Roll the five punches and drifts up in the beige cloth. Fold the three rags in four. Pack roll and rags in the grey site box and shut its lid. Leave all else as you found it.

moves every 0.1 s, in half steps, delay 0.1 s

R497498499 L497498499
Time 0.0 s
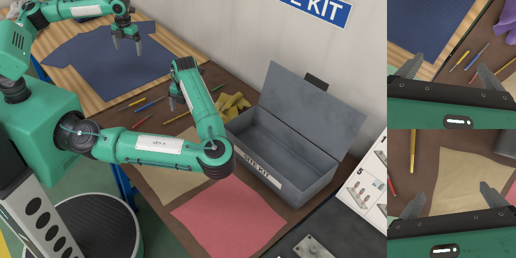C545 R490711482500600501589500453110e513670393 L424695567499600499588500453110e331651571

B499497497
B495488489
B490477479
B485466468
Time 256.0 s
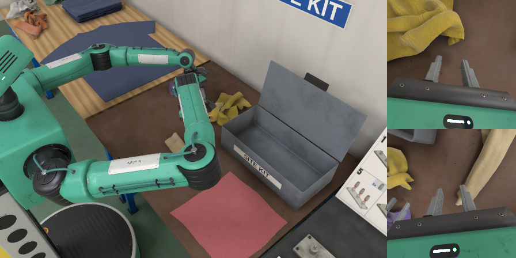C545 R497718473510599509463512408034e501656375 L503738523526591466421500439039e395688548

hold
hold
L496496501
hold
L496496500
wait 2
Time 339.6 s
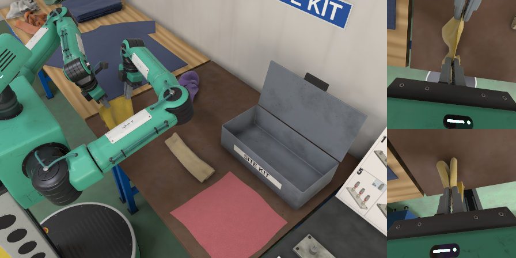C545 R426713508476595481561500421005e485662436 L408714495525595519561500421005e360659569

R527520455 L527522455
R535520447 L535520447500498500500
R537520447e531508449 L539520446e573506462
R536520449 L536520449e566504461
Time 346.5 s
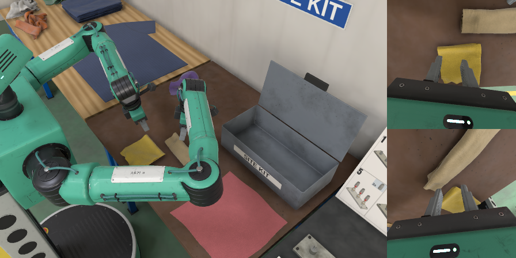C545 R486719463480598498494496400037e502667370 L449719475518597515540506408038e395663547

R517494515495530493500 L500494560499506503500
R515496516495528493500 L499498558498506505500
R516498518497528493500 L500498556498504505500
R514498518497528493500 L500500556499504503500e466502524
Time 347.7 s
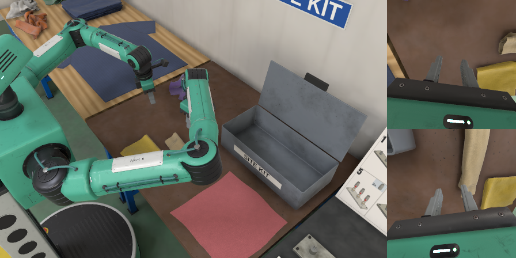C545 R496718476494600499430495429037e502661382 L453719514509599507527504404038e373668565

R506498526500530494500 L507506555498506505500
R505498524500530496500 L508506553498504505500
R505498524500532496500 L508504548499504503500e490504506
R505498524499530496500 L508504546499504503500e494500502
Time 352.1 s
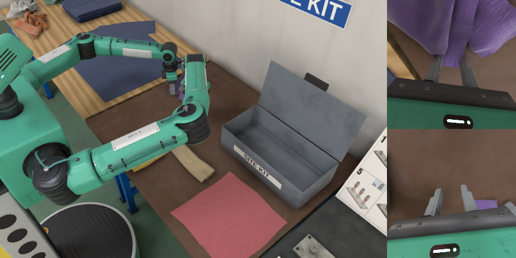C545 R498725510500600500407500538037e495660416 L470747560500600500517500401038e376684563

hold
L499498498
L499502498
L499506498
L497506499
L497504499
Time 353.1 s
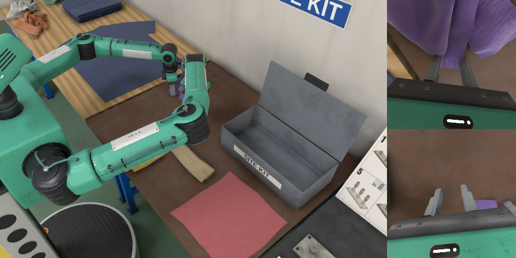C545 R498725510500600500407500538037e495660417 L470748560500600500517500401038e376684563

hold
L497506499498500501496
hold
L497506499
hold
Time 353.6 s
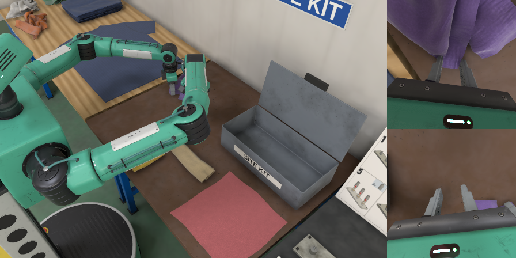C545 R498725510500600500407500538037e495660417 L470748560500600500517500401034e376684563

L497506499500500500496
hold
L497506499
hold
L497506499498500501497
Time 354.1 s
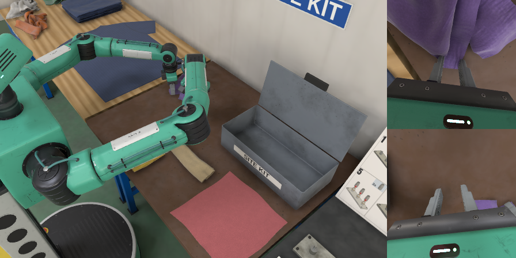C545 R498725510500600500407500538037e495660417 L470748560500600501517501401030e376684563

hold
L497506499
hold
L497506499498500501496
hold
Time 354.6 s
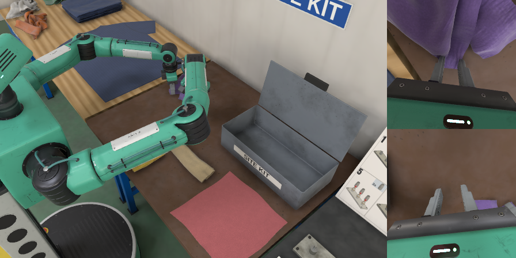C545 R498725510500600500407500538037e495660417 L470748560500600500517500402027e376684563

L497506499
L497506499500500500500
L497506499500500500496
hold
L497506499
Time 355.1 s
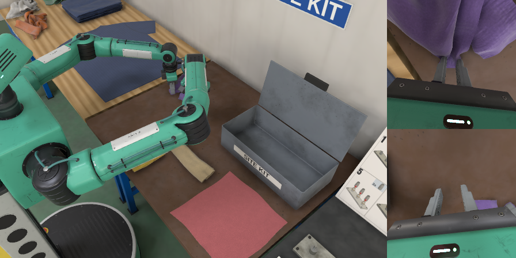C545 R498725510500600500407500538037e495660417 L469748561500600500517500402019e376685563

hold
L497506499498500501497
hold
L497506499
hold
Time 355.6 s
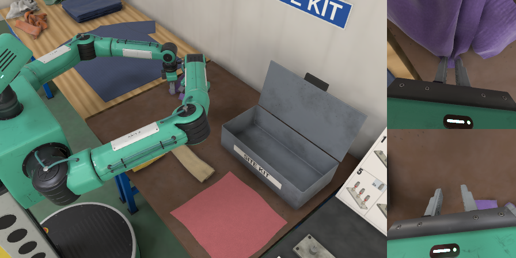C545 R498725510500600500407500538037e495660417 L469748561500600500518500402016e376685563

L497506499500500500496
hold
L497506499
hold
L496506501501500502493
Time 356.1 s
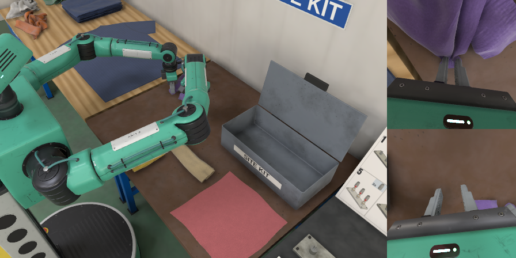C545 R498725509500600500407500538037e495660417 L469748561500600500518500402014e376685563

L497506503501500502493
L497506503498500501495
L496506501498500501495
L496506501500500500495
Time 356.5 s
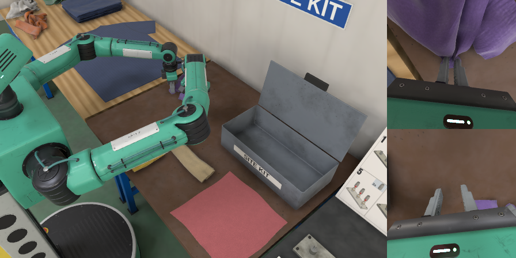C545 R498725509500600500407500538037e495660417 L469748562500600500518500402011e376685563

hold
hold
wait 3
L496502500498504501500
L496496500497506499500
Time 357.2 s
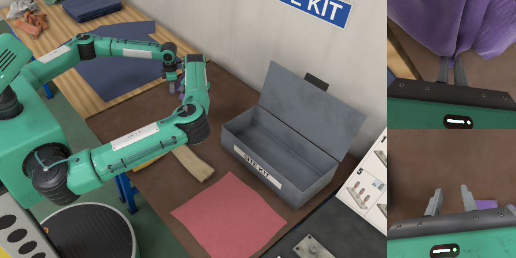C545 R498725509500600500407500538037e495660417 L469748562500600500517500402010e376685563

L496488501496508495500
L494480502494510496500
L493484503494510496500
L496488501497508497500
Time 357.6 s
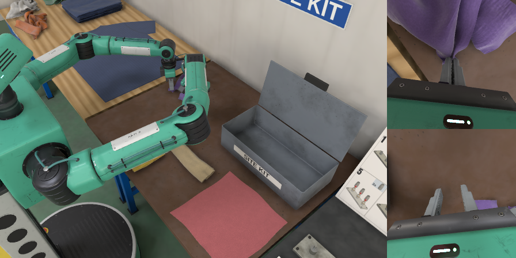C545 R498725510500600500407500538037e495660417 L469745562503600496511496401003e374684565

L497490499
hold
hold
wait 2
R495500509500502500500 L496494500496506495500
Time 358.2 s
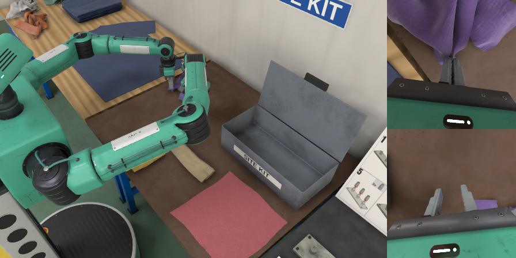C545 R498725510500600500407500538037e495660416 L469744563503600495508495400003e373684565

R491504521501504502500 L494488502492512490500
R488506535500506500500 L490484506489518487500
R486508546500510500500 L488482507487522484500
R485510549502510499500 L488482507487522484500
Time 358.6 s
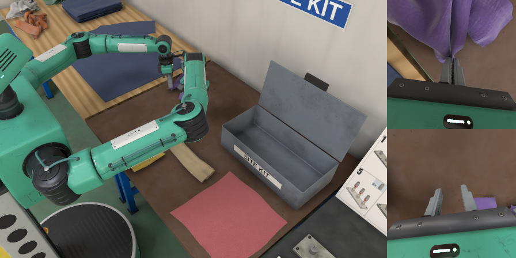C545 R497726514500600500409500541037e493661421 L467742563509599489499489401003e369685567

R484510547502508499500 L490484506488522485500
R484510547500508500500 L492486501490522485500
R483514550500508500500 L494486500489522483500
R483516550502508499500 L493488503492520484500
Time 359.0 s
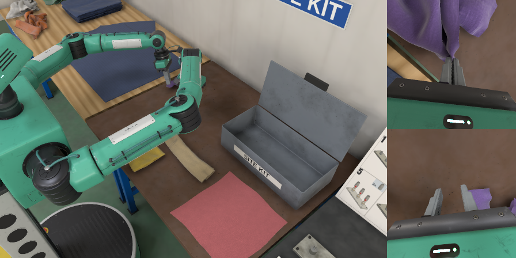C545 R494729526499600500412499547037e487664433 L466739565518596477480481404003e362688570

R484514547502508499500 L494488500492518486500
R489510537502506499500 L496490500496514489500
R492506523500504500500 L496494500497510493500
R497502508 L499494496
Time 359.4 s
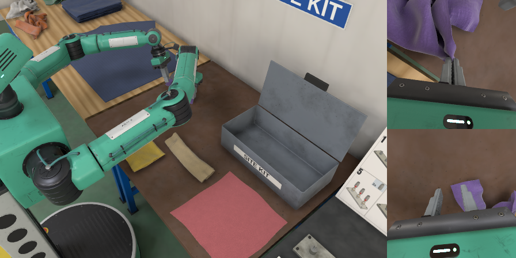C545 R491732536499600500414499552037e480668443 L464737566524592469465478409003e358690571

hold
hold
hold
hold
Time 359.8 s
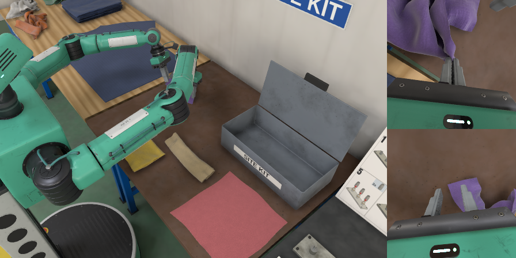C545 R490733538499600500415499553037e479669445 L464736566525591467463478410003e358690571

hold
R498506501
R499514503501498497500
R498526507501494497500
R497534510500492500500
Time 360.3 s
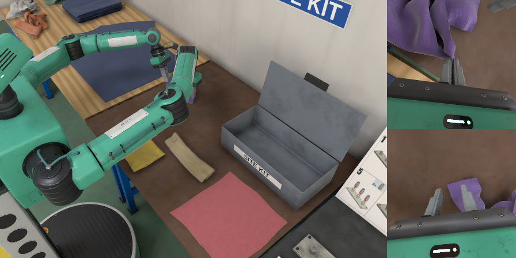C545 R490735539500600500414500552037e478671446 L464736566525591467463478410003e358690571

R498540512500492500500
R500538511500494500500
R500528506500496500500
R499518503501496497500
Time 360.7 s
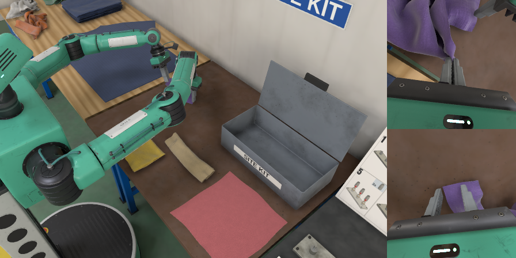C545 R490743542500600500412500547037e475676450 L464736566525591467463478410003e358690571

hold
hold
hold
hold
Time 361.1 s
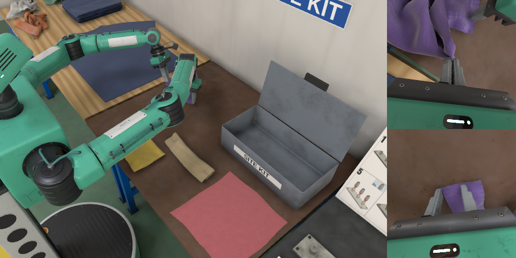C545 R490746542501600500411501546037e475677450 L464736566525591467463478410003e358690571

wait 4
R500500496
R500502496
R499504496
R499506496
hold
R499504496498500501497
R499506496
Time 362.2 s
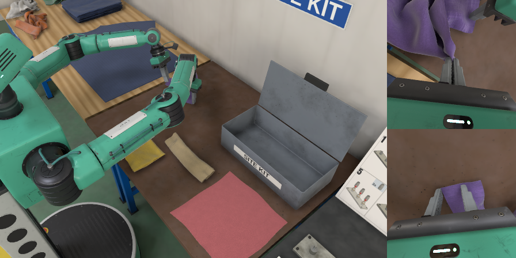C545 R490746542501600501411500546036e475677450 L464736566525591467463478410003e358690571

R500506496
hold
hold
R500506496500500500497
R499506496
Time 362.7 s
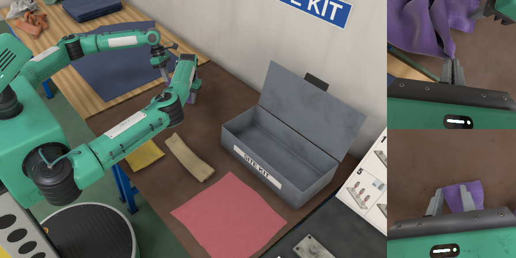C545 R490746542500600500411500546034e474677451 L464736566525591467463478410003e358690571

R499504496499500498495
hold
R499506496497500499497
hold
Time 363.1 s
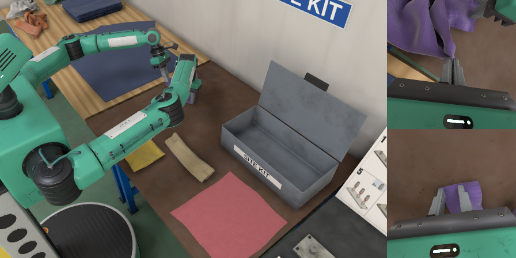C545 R490746543500600501411500546027e475677450 L464736566525591467463478410003e358690571

R497506497500500500495
hold
R499506496499500498497
R497506497
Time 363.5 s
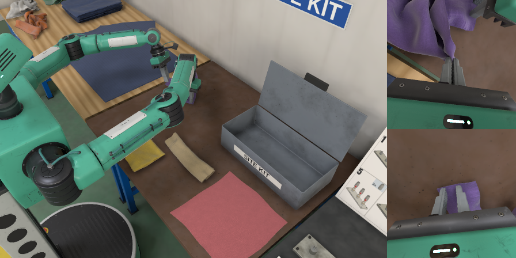C545 R489746543500600501411499546019e474677451 L464736566525591467463478410003e358690571

R497506497497500499496
hold
R497506497500500500494
R493506498500500500494
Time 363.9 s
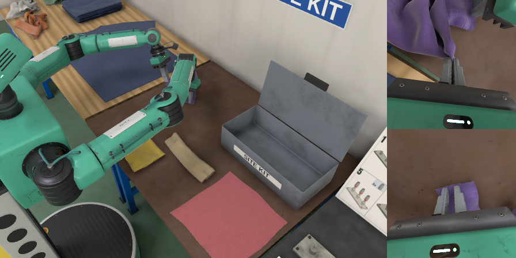C545 R489746543501600500411500546012e474677451 L464736566525591467463478410003e358690571

R495506498498500501495
hold
hold
R497506497
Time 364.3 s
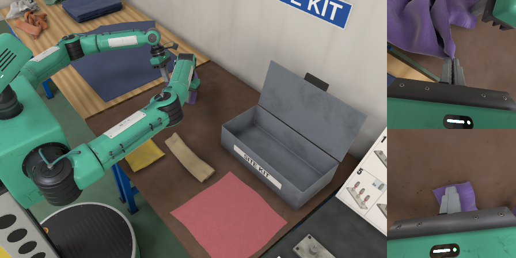C545 R488746543500600500411500546000e474677451 L464736566525591467463478410003e358690571

hold
hold
R497504497500500500500
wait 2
R502496495
R507490491
R510488487
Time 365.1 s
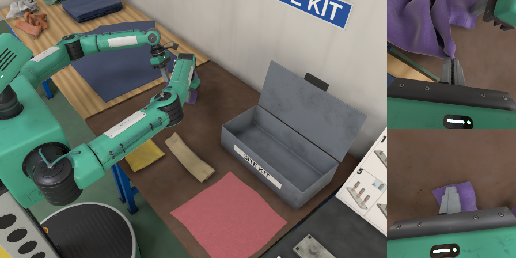C545 R489745543500600500411500546000e474677451 L464736566525591467463478410003e358690571

R514488486
R518496486
R519506488
R515510490
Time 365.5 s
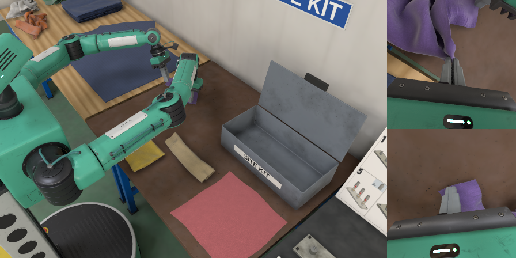C545 R492744541500600500411500546000e476676449 L464736566525591467463478410003e358690571

R512510491
R506504493
hold
hold
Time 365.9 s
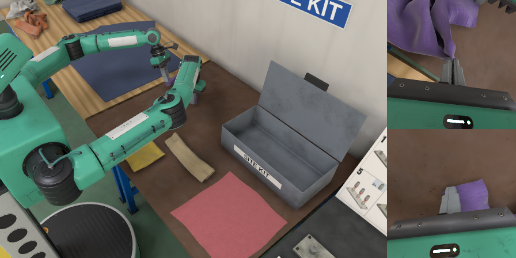C545 R494746540500600500411500546000e477677448 L464736566525591467463478410003e358690571

hold
hold
R499500496
R499502496
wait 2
R500502496
hold
R499504496
R500504494
R504502488
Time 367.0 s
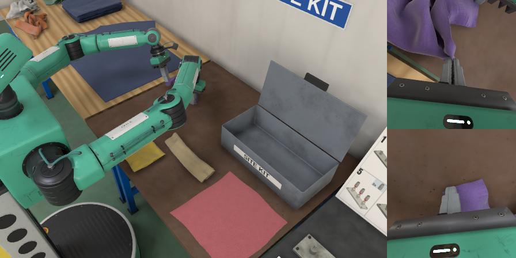C545 R494746540500600501411500546000e477678448 L464736566525591467463478410003e358690571

R509502479
R511502474
R511504474
R511502474
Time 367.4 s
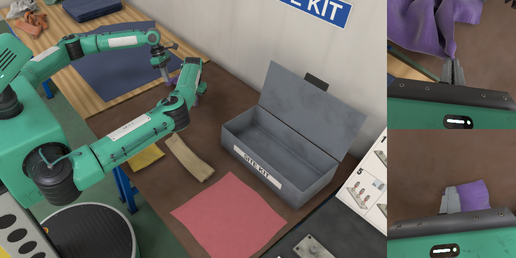C545 R496746535500600501411500546000e481677444 L464736566525591467463478410003e358690571

R511502474
R511504474
R512504476
R511502474
